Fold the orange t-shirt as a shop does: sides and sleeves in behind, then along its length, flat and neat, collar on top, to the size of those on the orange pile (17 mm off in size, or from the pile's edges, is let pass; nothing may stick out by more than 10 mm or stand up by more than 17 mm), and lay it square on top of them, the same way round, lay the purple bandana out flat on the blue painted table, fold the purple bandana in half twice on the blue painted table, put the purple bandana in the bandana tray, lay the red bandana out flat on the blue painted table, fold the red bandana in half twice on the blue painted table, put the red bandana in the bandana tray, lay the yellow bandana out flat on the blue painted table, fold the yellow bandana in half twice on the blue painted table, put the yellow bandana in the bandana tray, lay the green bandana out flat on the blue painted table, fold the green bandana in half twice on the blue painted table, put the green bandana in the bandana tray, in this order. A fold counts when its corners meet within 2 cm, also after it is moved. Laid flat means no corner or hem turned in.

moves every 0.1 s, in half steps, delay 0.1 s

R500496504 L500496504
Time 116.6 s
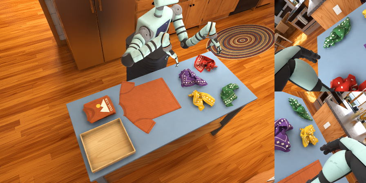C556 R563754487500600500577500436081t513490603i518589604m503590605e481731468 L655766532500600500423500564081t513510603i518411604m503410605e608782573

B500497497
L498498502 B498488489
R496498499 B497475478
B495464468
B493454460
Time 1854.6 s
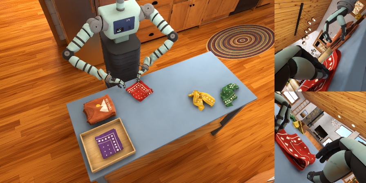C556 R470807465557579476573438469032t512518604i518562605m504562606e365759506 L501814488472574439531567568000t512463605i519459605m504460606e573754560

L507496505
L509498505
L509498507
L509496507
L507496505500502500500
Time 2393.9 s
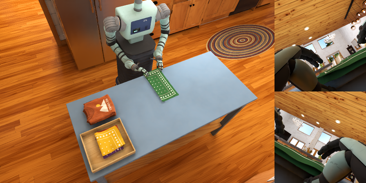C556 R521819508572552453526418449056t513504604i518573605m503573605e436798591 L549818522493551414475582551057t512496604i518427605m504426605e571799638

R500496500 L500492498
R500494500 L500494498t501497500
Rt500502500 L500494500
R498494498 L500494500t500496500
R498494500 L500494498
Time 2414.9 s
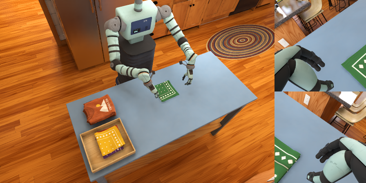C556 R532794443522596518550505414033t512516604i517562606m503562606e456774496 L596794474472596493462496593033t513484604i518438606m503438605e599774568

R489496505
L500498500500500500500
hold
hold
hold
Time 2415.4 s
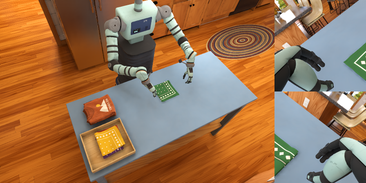C556 R530794443521597514552501414033t512516604i517562606m503562606e451777497 L597794476476597491464500593033t513484604i518438606m503438605e600776572

L492500499496504497500
L485504490493506491500
L475510481490510485500
L467514474486512482500
L460518469483514478500
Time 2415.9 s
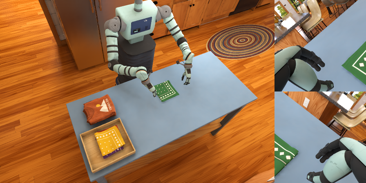C556 R530794444521597514552501414033t512516604i517562606m503562606e451777497 L593796472483598486470508595033t513484604i518438606m503438605e599777571

L455520465481516476500
L458524467481516476500
L460524469483514478500
L466522472488510483500
L473520477491508491500
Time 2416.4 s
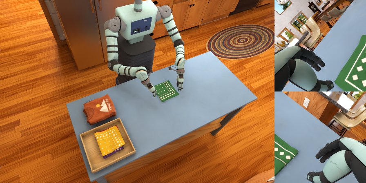C556 R530794444521597514552501414033t512516604i517562606m503562606e451777497 L582803462501596472487528595033t513484604i518438606m503438605e592781569

L480520484496504497500
L487518490
L489518491
L489518491
L491516493
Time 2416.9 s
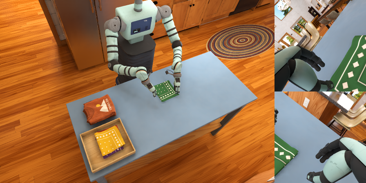C556 R530794444521597514552501414033t512516604i517562606m503562606e451777497 L578809458503595469490531595033t513484604i518438606m503438605e588782566

L493514495
L496510497
L498506498
hold
hold
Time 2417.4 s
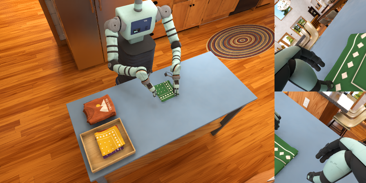C556 R530794444521597514552501414033t512516604i517562606m503562606e451777497 L577813456503595469490531595033t513484604i518438606m503438605e585782565

hold
hold
hold
L500498502
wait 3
L500498502
hold
L500500502
hold
L498500502500500498500
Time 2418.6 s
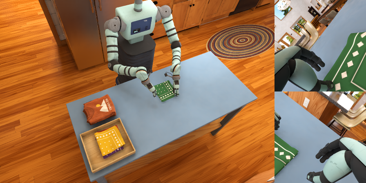C556 R530794444521597514552501414033t512516604i517562606m503562606e451777497 L577813456503595469490531595033t513484604i518438606m503438605e585782565

L498500502
L500500502
hold
L500498502
L500500502
L503500506
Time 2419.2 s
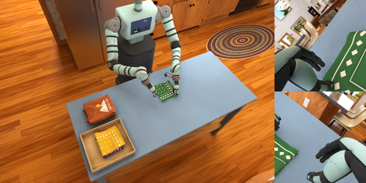C556 R530794444521597514552501414033t512516604i517562606m503562606e451777497 L577814456504595469490531595033t513483604i518438606m503438605e585782564

L507500511
L514500516t500502501
L519500522
L522498528t499504501
L522500530
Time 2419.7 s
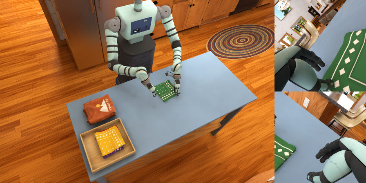C556 R530794444521597514552501414033t512516604i517562606m503562606e451777497 L580814459504595469490531595031t514481604i518438606m503438605e587783567

L520500528t498505501
L517500526t498505500
L515500526t498506500
L516502528
L514500531t498506500
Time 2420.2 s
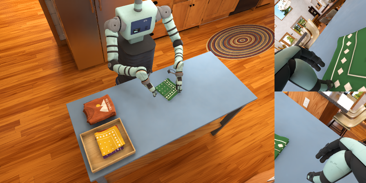C556 R530794444521597514552501414033t512516604i517562606m503562606e451777497 L585814466504595469490531595032t513482604i518438606m503438605e591785574

L512500531
L512500531
L510502531
L508502529
L507500527
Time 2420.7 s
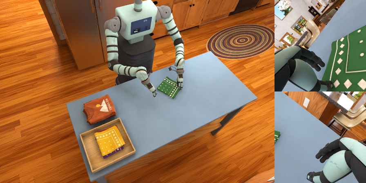C556 R530794444521597514552501414033t512516604i517562606m503562606e451777497 L588814474504595469490531595033t512483604i518438606m503438605e595787582

L505500528t500506501
L505500528
L504502530
L502502530
L501500528
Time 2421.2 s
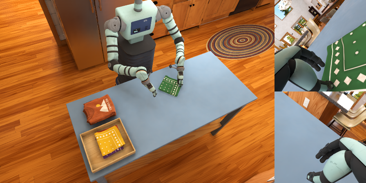C556 R530794444521597514552501414033t512516604i517562606m503562606e451777497 L589814481504595469490531595033t512483605i518438606m503438605e597788588

L499500528
L499502528t500506500
L499502528
L498500529t501506500
L495500527
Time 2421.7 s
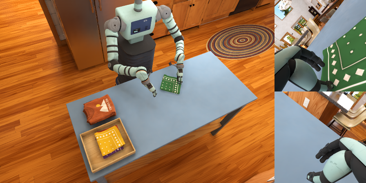C556 R530794444521597514552501414033t512516604i517562606m503562606e451777497 L589814488504595469490531595034t512484604i518438606m503438605e598789595

L495502527
L494500529
L492500529t500504501
L489500528
L488500530
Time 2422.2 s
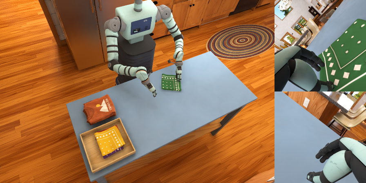C556 R530794444521597514552501414033t512516604i517562606m503562606e451777497 L587814495504595469490531595035t513485604i518438606m503438605e598791602

L488502530
L488502530
L488500530
L487500528t501505500
L485502528
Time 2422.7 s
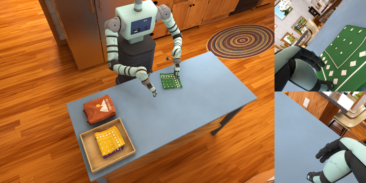C556 R530794444521597514552501414033t512516604i517562606m503562606e451777497 L584814502504595469490531595033t512484605i518438606m503438605e596792609

L483502528
L479500529
L479500527
L481500525
L484500518
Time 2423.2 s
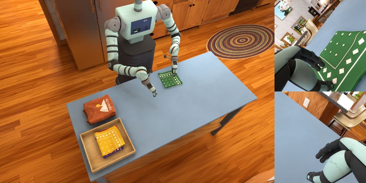C556 R530794444521597514552501414033t512516604i517562606m503562606e451777497 L580814510504595469490531595034t512484604i518438606m503438605e594794615

L487500512
L493500507
hold
hold
L496500502
L495500505500498500500
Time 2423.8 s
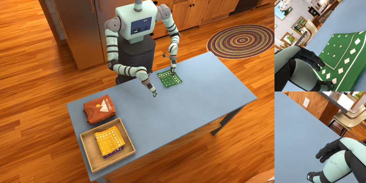C556 R530794444521597514552501414033t512516604i517562606m503562606e451777497 L578814512504595469490531595034t512484604i518438606m503438605e592795617

L491500507
L485500510498498500500
L481500512498496500500
L479500513500494500500t502504501
L477500513500494502500
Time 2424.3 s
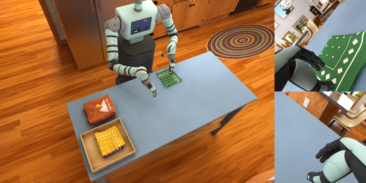C556 R530794444521597514552501414033t512516604i517562606m503562606e451777497 L575814514504595469487531594034t512484604i518438606m503438605e589796619

L479500513500494500500
L479500511500496500500t502503500
L481500508500496500500
L485500508500496500500
L485500508500496500500t501503500
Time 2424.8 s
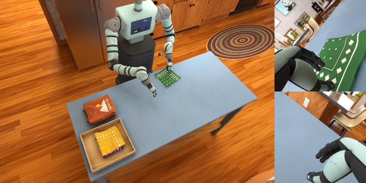C556 R530794444521597514552501414033t512516604i517562606m503562606e451777497 L569814516506595470483531594034t513485605i518438606m503438605e582799620

L483500506500496500500
L483500506498496500500t501503500
L483500506498496500500
L481500506500496500500
L479500507500496500500
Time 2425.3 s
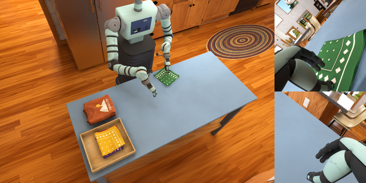C556 R530794444521597514552501414033t512516604i517562606m503562606e451777497 L566814518506595469480531593034t513485604i518438606m503438605e577801621

L476500505500494500500t500502501
L474500505500494500500
L476500505500496500500
L480500504500496500500
L488500501
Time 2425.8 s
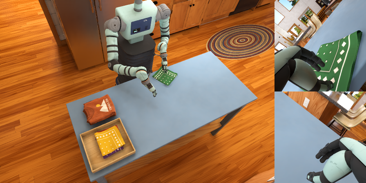C556 R530794444521597514552501414033t512516604i517562606m503562606e451777497 L560814519508595470476531592033t512483605i518438606m503438605e569803621

L494500501
Lt502504501
Lt502504500
hold
Lt503505500
Rt500501500i500499500m500499500
R498496502 L498496502
R496494502498498500500 L498490502
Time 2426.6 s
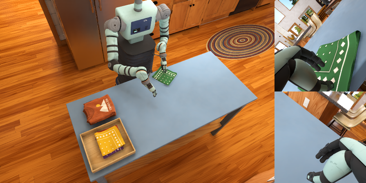C556 R530794444521597514552501414033t512517604i517562606m503562606e451777497 L559814519508595471475531592034t513484604i518438606m503438605e567804621

R494492503496498500500 L500484500
R493490505496500500500 L500478502498500500500t499502500i500497500m500497500
R489488505494500501500 L501478506496500499500t498506500i500491500m500491500
R487486508494500501500 L501478508492500497500t498508500i500489500m500489500
R487484508492498501500 L499478512488502498500t499506500
